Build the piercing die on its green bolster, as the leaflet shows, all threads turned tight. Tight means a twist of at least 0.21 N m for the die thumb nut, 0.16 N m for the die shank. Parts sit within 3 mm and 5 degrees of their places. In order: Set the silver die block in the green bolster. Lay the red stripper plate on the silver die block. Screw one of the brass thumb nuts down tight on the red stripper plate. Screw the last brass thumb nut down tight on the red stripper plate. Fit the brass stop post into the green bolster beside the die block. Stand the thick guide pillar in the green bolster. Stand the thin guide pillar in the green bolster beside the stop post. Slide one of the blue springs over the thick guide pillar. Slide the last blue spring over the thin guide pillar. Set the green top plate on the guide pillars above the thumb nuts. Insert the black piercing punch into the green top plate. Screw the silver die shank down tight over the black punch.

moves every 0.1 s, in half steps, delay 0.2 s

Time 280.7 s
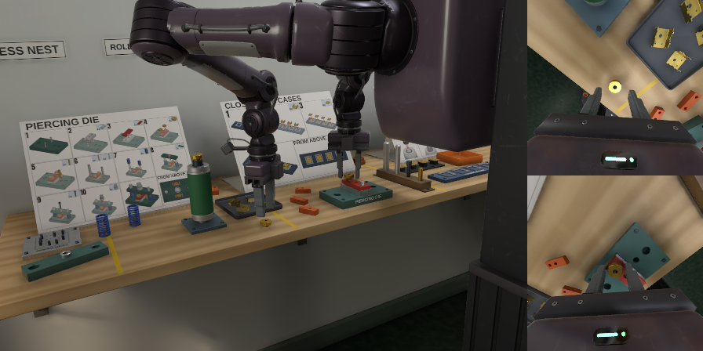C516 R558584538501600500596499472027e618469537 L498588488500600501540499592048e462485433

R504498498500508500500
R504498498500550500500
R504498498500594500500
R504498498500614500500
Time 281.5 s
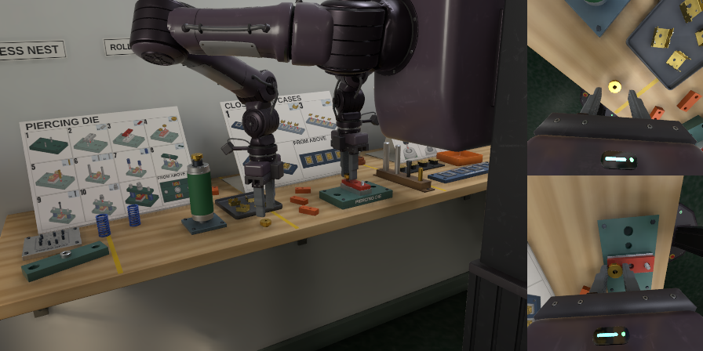C516 R558584538501600500524499403026e622478541 L498588488500600501540499592048e462485433

R502498499500618500500
R502498499500618500500
R502498499500618500500e504524503
R502498499500618500500e500510500
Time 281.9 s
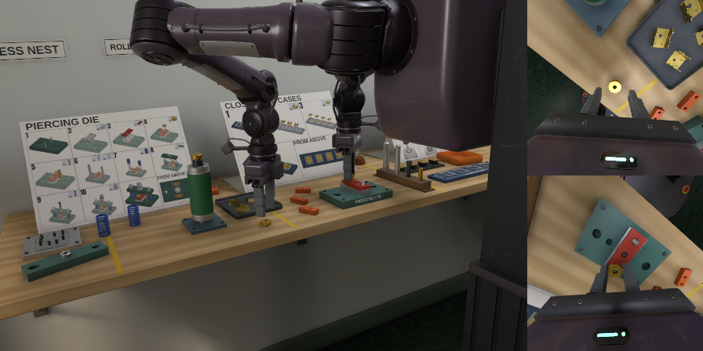C516 R558584538500600499439500421026e626485542 L498588488500600501540499592048e462485433

R502498499500620500500e497502499
R502498499500620500500e498502501
R503498501500618500500e498502501
R503498501500618500500e495506498
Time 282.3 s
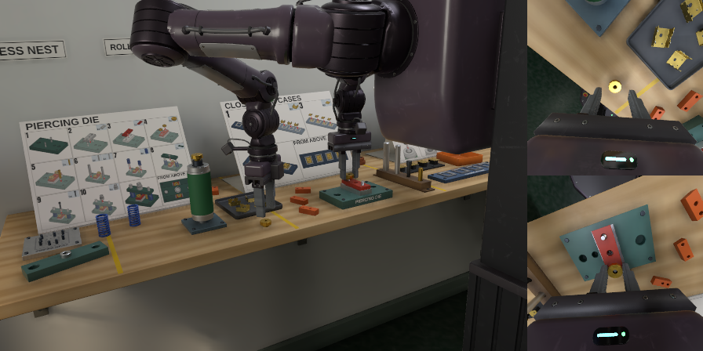C516 R558584538500600500400500499026e626487543 L498588488500600501540499592048e462485433

R503498501500618500500e495502498
R503498501500618500500e495504498
R504498500500618500500e497498499
R504498500500618500500e497500499
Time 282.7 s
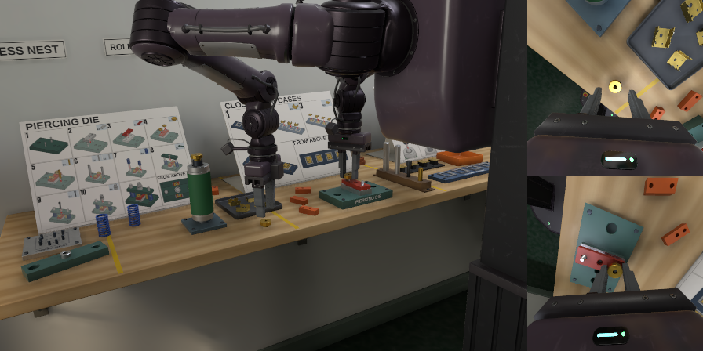C516 R558584538500600500437500577026e626487543 L498588488500600501540499592048e462486433

R504498500500618500500e496498500
R504498498500618500500e498504501
R504498498500618500500e496498500
R504498498500618500500
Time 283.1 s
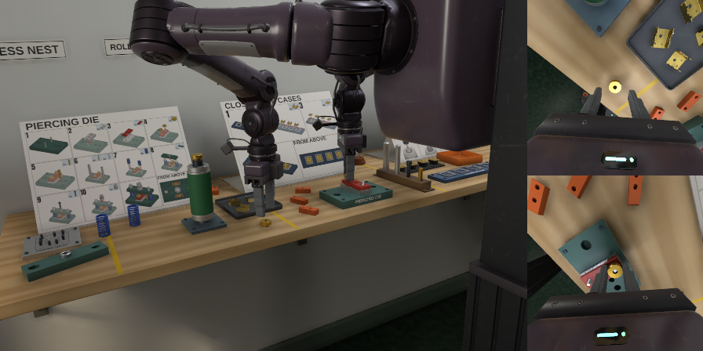C516 R558584538500600500521500598026e626487543 L498588488500600501540499592048e462485433

R504498498500610500500e500516500
R504498498500568500500
R504498498500522500500
hold
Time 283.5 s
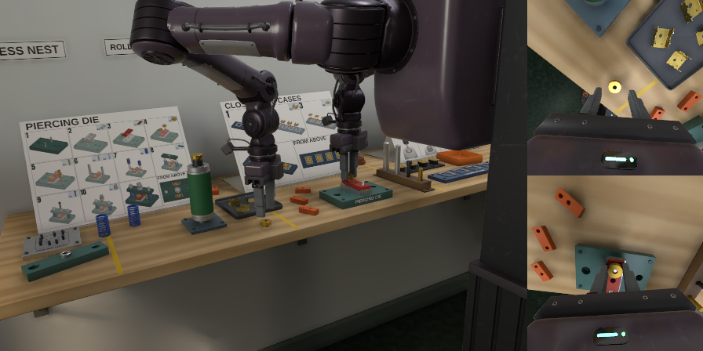C516 R558584538500600501581500558026e627489543 L498588488500600500540500592048e462485433

hold
R504498498500500500510
hold
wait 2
R502498499500492500500
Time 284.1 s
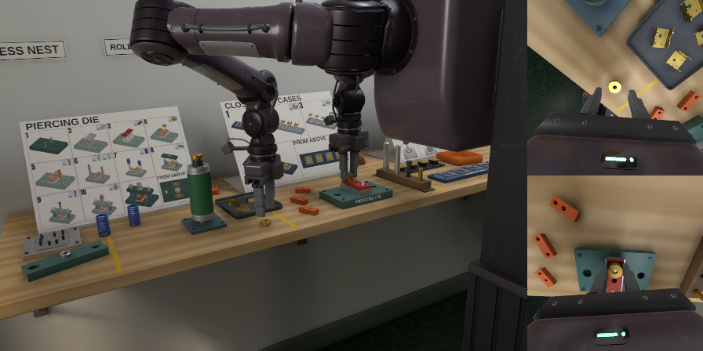C516 R558584538500600501582499557036e627489543 L498588488500600500540499592048e462485433

R502500499500450500500
R502500499500406500500e492476498
R502498499500386500500
R502496499500382500500
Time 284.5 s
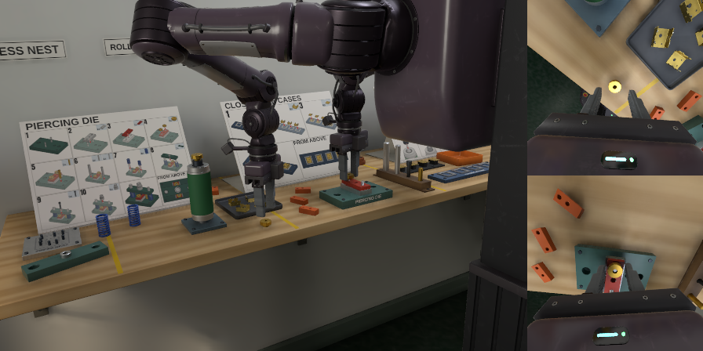C516 R558585538500600500565499576036e626487542 L498588488500600500540500592048e462486433

R504498498500382500500e488472495
R504500498500382500500
R502498499500382500500
R502498499500382500500e485472493
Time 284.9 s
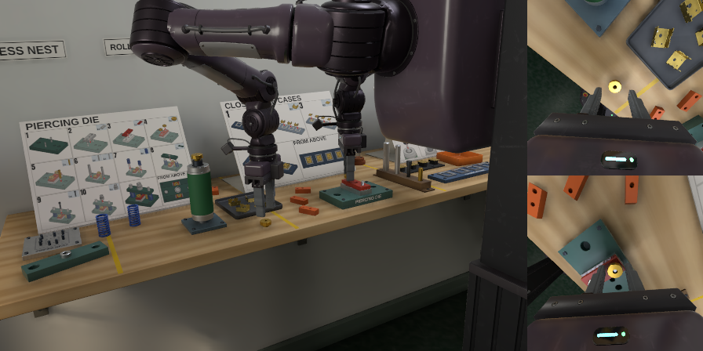C516 R558584538500600500481500598036e624481541 L498588488500600501540499592048e462486433

R502498499500382500500
R504500498500382500500e481470490
R504500498500382500500
R502498499500382500500
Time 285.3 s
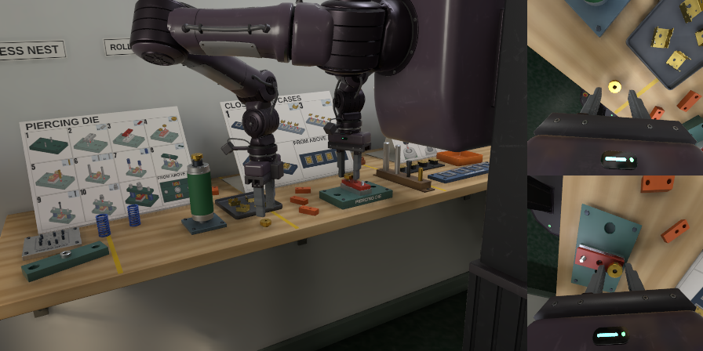C516 R558584538500600500411500546036e621474540 L498588488500600500540499592048e462485433

R502498499500382500500e490488494
R504498498500382500500e500502500
R504498500499382503500e501506502
R503498501498384501500e498502501
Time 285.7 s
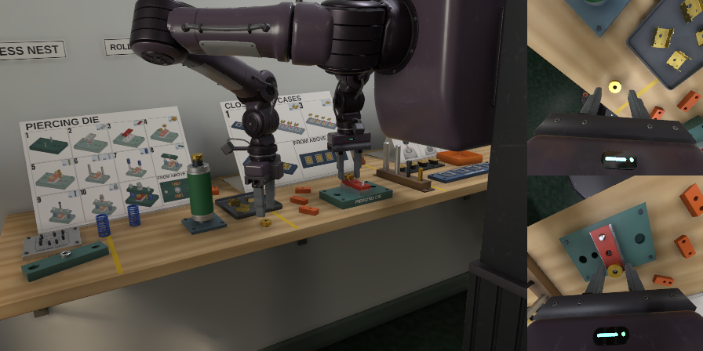C516 R558584538501600500409500459036e619471538 L498588488500600500540499592048e462485433

R502498499500382500500e498504501
R501500497501382502500e501506502
R504500498500382500500e497500499
R504498498500382500500e496504500
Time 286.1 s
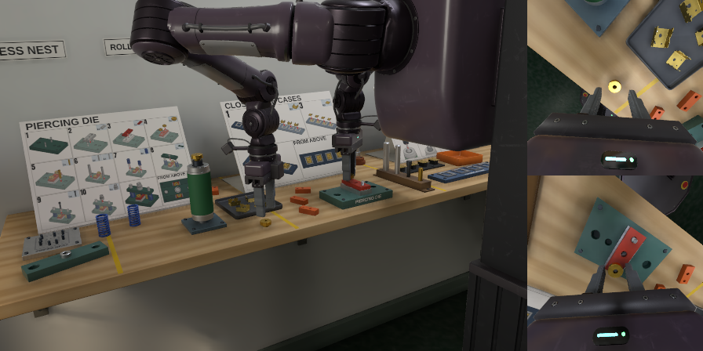C516 R558584538500600500475500403036e619471538 L498588488500600500540500592048e462485433

R502498499500382500500e498504501
R503498501500382500500e498504501
R503500501500382500500e498504501
R502500499500390500464
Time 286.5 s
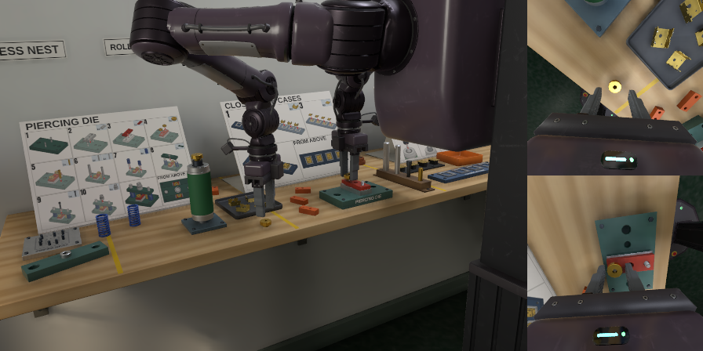C516 R558584538501600500560500420036e619471538 L498588488500600501540499592048e462485433

R504498498500432500500
R504496498500476500500
R504500498
hold
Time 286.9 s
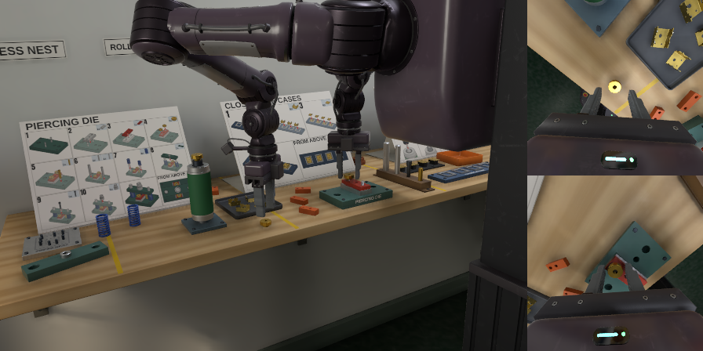C516 R558584538500600500596500472031e618469538 L498588488500600500540499592048e462485433

hold
R504500498500508500500
R504500498500550500500
R504500498500596500500
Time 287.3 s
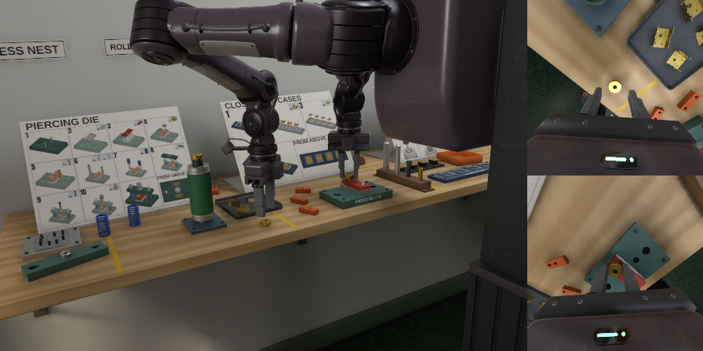C516 R558584538500600500595500470027e618469538 L498588488500600500540499592048e462485433

R504500498500614500500
R502500499500618500500
R502500499500620500500
R502500499501618502500
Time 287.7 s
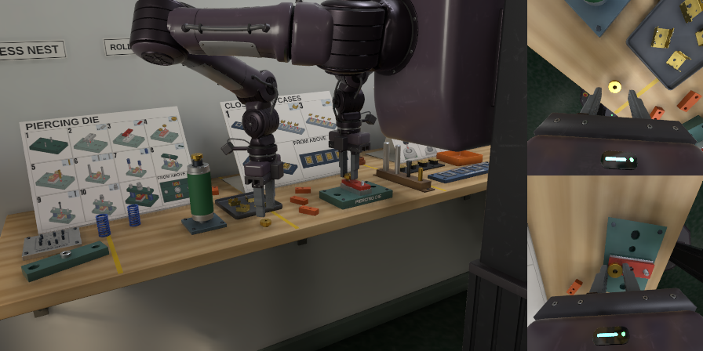C516 R558584538501600500545500411027e622476540 L498588488500600500540499592048e462485433

R502500499501618502500
R502500499501618502500
R502500499500618500500e506524503
R502500499500618500500
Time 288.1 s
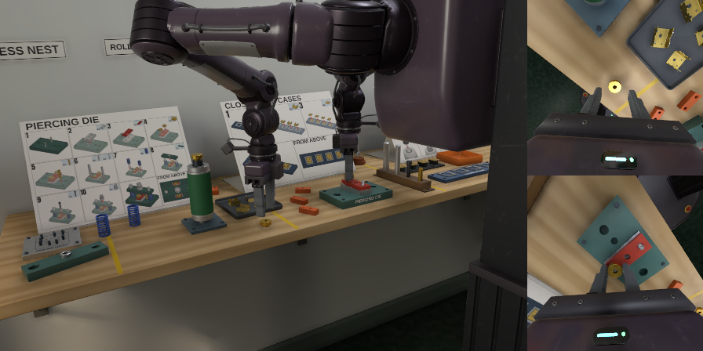C516 R558584538500600500458500409027e625484542 L498588488500600501540499592048e462485433

R502500499500618500500e504518503
R502500499501618502500e504508503
R502500499501618502500e497504499
R502500499500618500500e497498499
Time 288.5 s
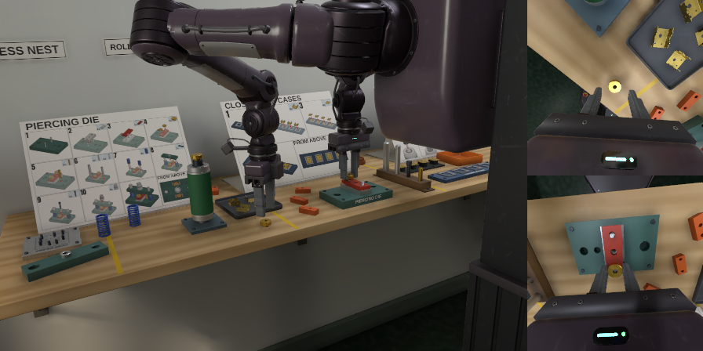C516 R558584538500600500403500476027e626487543 L498588488500600501540499592048e462485433

R502500499500618500500e498502501
R502500499500618500500e498502501
R502500499500618500500e498500501
R502500499500618500500e495502498
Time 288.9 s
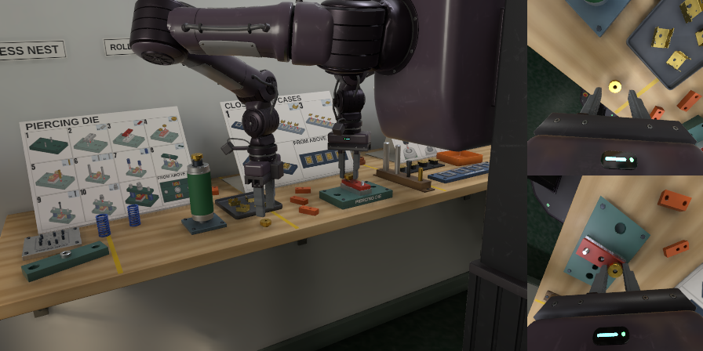C516 R558584538500600500421500561027e626487543 L498588488500600501540499592048e462485433

R502500499500618500500e497498499
R504500498500618500500e497502499
R504500498500618500500e498502501
R504500498500618500500e498500501
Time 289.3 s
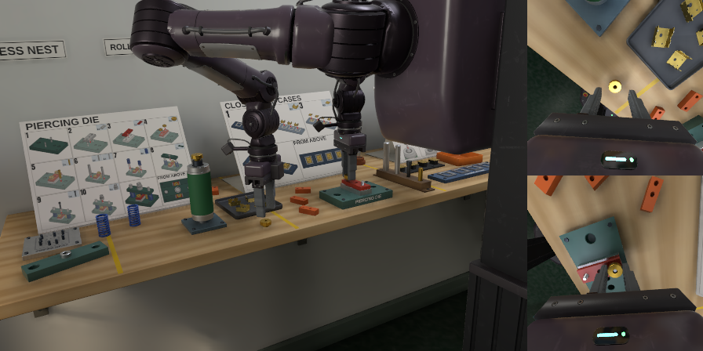C516 R558584538500600500498500600027e626487542 L498588488500600501540499592048e462486433

R504500498500618500500
R504500498500610500500e503524501
R504500498500570500500
hold
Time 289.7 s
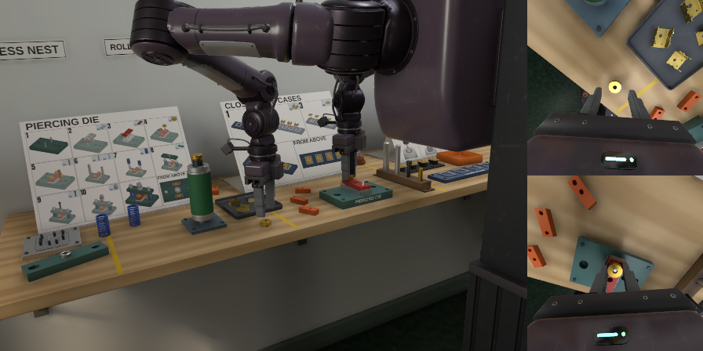C516 R558584538500600500576500566027e626489543 L498588488500600500540500592048e462486433

R504500498500504500500
hold
hold
R504500498500500500510
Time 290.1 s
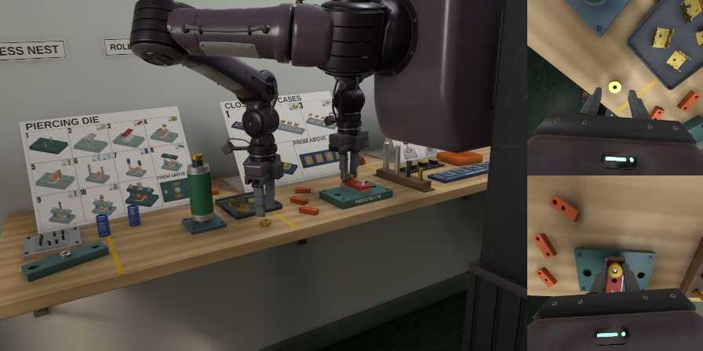C516 R558584538500600500582500557027e627490543 L498588488500600501540499592048e462486433

hold
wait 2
R500498500501492502500
R500498500501450502500
R503498501500406500500e489474497
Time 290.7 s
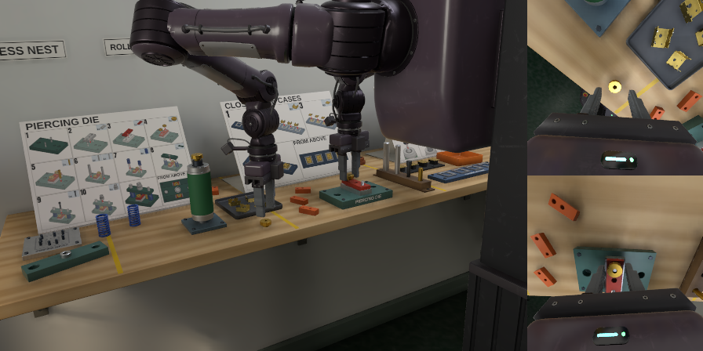C516 R558585538500600500582500557037e627490543 L498588488500600500540499592048e462486433

R504498498500386500500
R502498499500382500500
R502498499500382500500e486472496
R502500499500382500500
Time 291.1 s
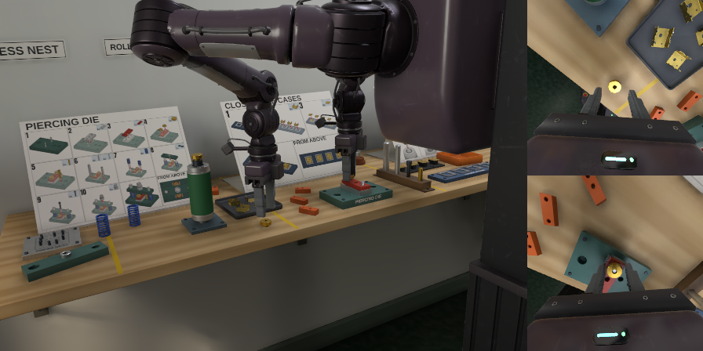C516 R558585538500600500526500597037e625485542 L498588488500600500540499592048e462486433

R504500498500382500500
R504500498500382500500e487472493
R502496499501382502500
R502498499501382502500e483468489
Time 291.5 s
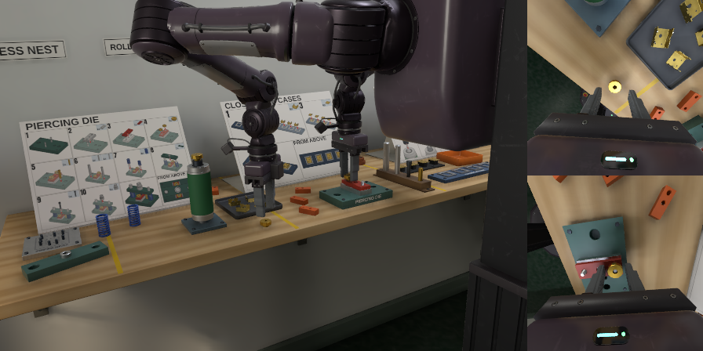C516 R558585538500600500441500581037e623478541 L498588488500600500540500592048e462485433

R504498498500384500500
R502498499500384500500
R502498499500382500500e491492496
R504500498500382500500e499508503
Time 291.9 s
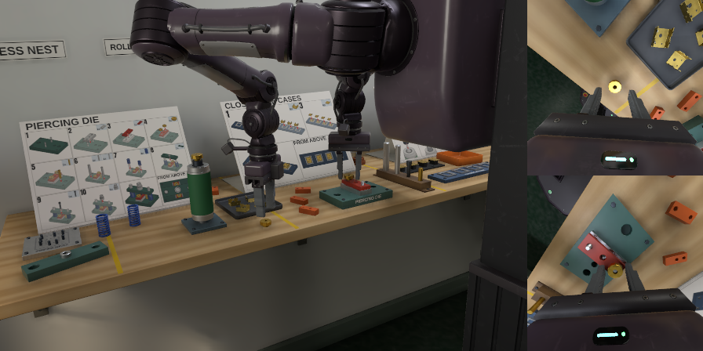C516 R558585538500600500400500504037e619471539 L498588488500600500540499592048e462485433

R503498501500382500500e502510504
R504500500500384500500
R504500498500382500500e497500499
R504498498500382500500e502508504
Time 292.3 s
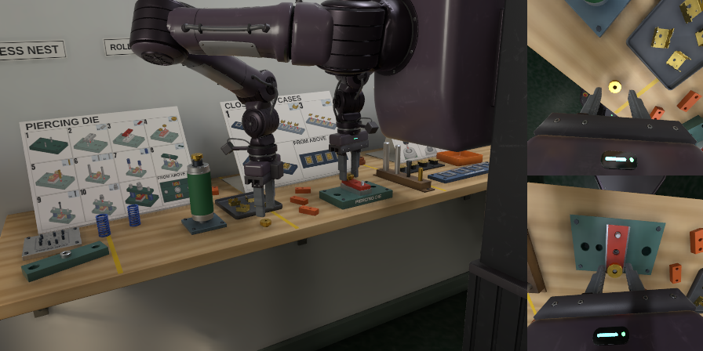C516 R558585538500600500434500425037e619471538 L498588488500600500540500592048e462485433

R502498499498384501500
R502500499498384501500e497500499
R502498499500382500500e501508502
R502498499501390502464e501506502
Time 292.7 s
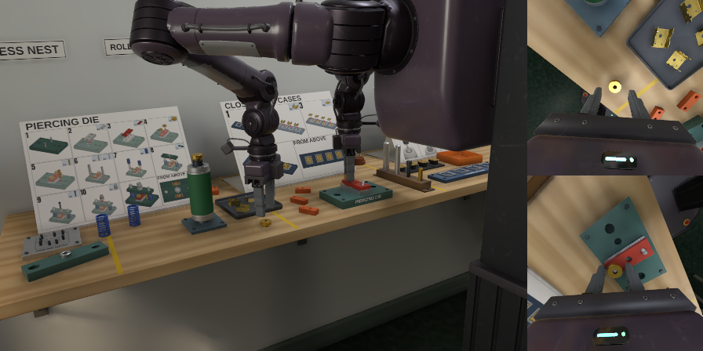C516 R558585538501600499518499402037e619471538 L498588488500600501540499592048e462485433

R504498498500432500500
R504500500500476500500
hold
hold
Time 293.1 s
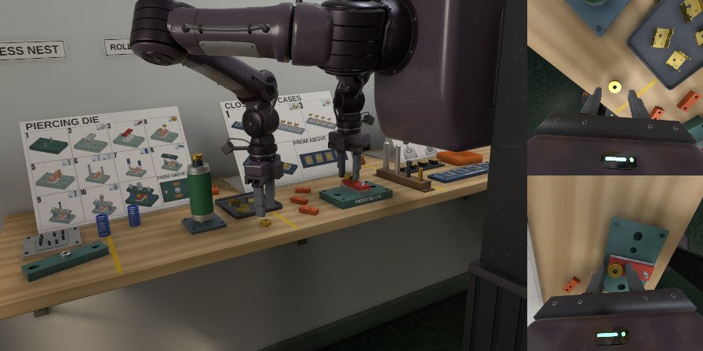C516 R558585538501600500573499432033e619471538 L498588488500600501540499592048e462485433

hold
R504500498500508500500
R504500498500546500500
R504500498500588500500
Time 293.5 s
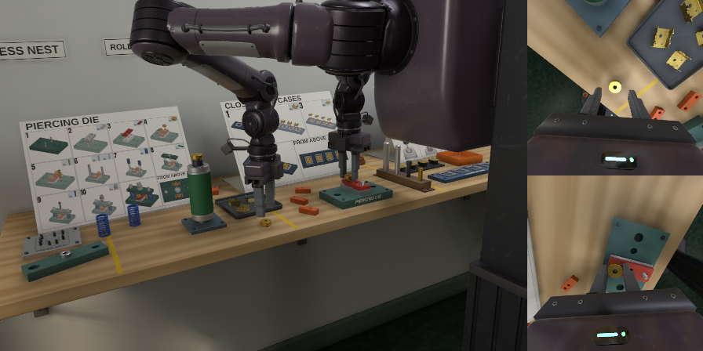C516 R558585538500600500573500431027e619472539 L498588488500600501540499592048e462485433

R504500498500606500500
R504500498500608500500
R504500498500608500500
R504500498500608500500
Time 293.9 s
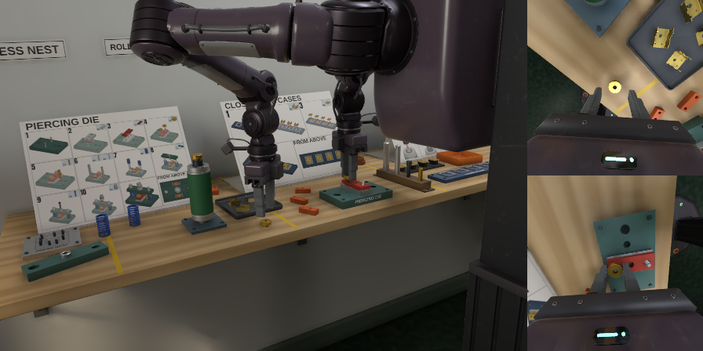C516 R558585538500600500517500401027e622478541 L498588488500600500540499592048e462485433

R504500498500608500500e507526505
R504500498500608500500
R504500498500608500500
R504500498500608500500
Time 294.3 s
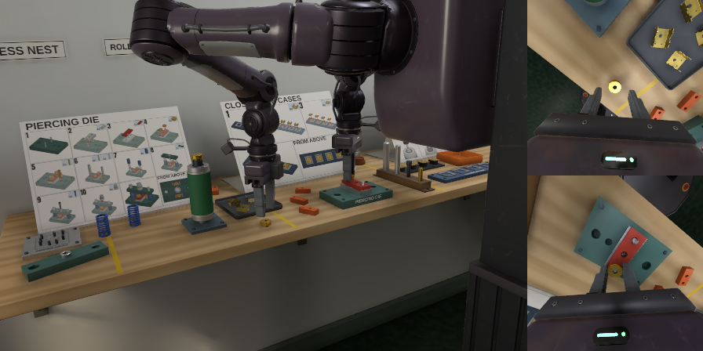C516 R558585538500600500439500421027e625484542 L498588488500600501540499592048e462485433

R502500499500610500500e504518503
R502500499500608500500e498500501
R502500499500608500500e495498498
R502500499500610500500e495496498
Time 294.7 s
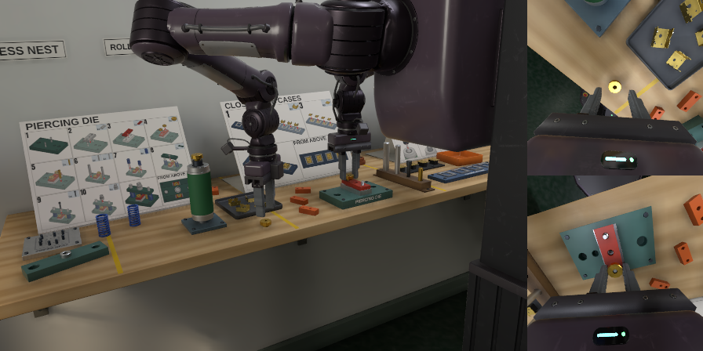C516 R558585538500600500400500491027e626487543 L498588488500600501540499592048e462485433

R502500499500608500500
R502500499500608500500e496500500
R502500499500608500500
R502500499500606500500e496496500
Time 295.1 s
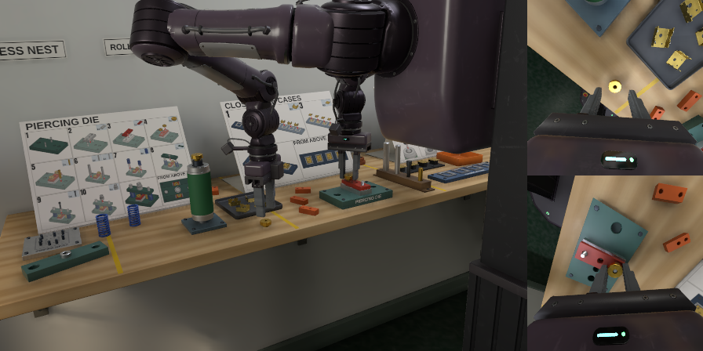C516 R558585538500600500426500567027e626487543 L498588488500600501540499592048e462486433

R502500499500590500500
R502500499500572500500e495504498
R502500499500566500500
R502500499500566500500e498496501
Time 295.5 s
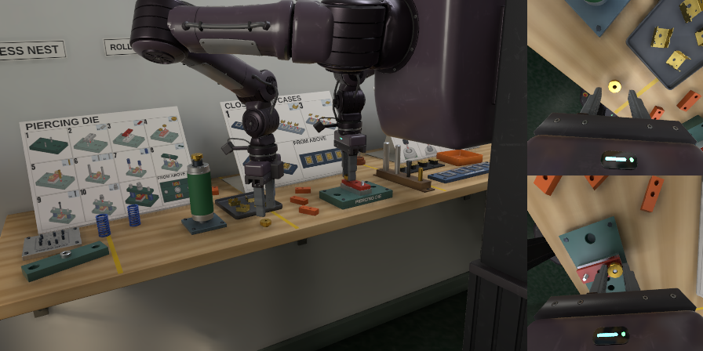C516 R558585538500600500489500599027e626487543 L498588488500600500540500592048e462486433

R504500498500566500500
R504500498500566500500e501504502
R504498498500564500500e495498498
R504498498500566500500e495492498
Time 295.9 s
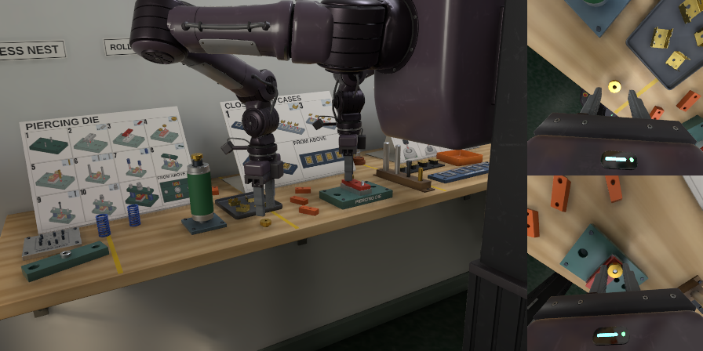C516 R558585538500600500537499593027e626488543 L498588488500600500540500592048e462485434

R502498499500568500500
R502498499501562502500
R502500499501538502500
hold
